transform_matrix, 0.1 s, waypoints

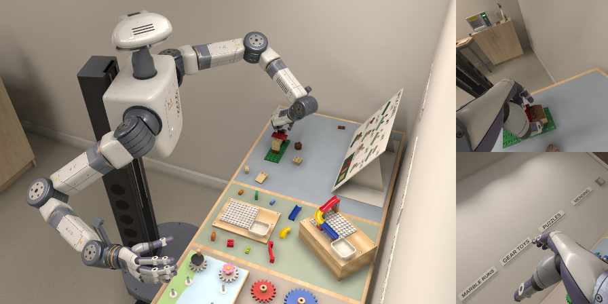R 253 -555 328, 93 35 9, 30 -87 39, 96, tips 15 -12 123, 21 106 124, 4 106 125, -13 107 122, -28 104 102. L 499 294 99, 7 33 -94, 97 -24 -1, 26, tips 15 -18 124, 15 -75 125, 6 -44 73, -10 -40 63, -22 -39 57. Base. Camera 529 -1186 1206, -14 75 -64, 99 15 -4
right matrix: -0.213 0.295 0.931 0.253 0.337 -0.872 0.354 -0.555 0.917 0.390 0.087 0.328; gripper: 0.096; thumb: 0.015 -0.012 0.123; index: 0.021 0.106 0.124; middle: 0.004 0.106 0.125; ring: -0.013 0.107 0.122; little: -0.028 0.104 0.102
left matrix: 0.224 0.972 0.074 0.499 0.913 -0.235 0.334 0.294 0.342 -0.007 -0.940 0.099; gripper: 0.026; thumb: 0.015 -0.018 0.124; index: 0.015 -0.075 0.125; middle: 0.006 -0.044 0.073; ring: -0.010 -0.040 0.063; little: -0.022 -0.039 0.057
base: 0.000 0.000 0.000

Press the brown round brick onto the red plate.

left matrix: 0.078 0.997 0.020 0.504 0.936 -0.080 0.341 0.293 0.342 -0.008 -0.940 0.111; index: 0.015 -0.076 0.125; middle: 0.006 -0.044 0.074; ring: -0.010 -0.040 0.065; little: -0.022 -0.039 0.058
base: 0.000 0.000 0.001
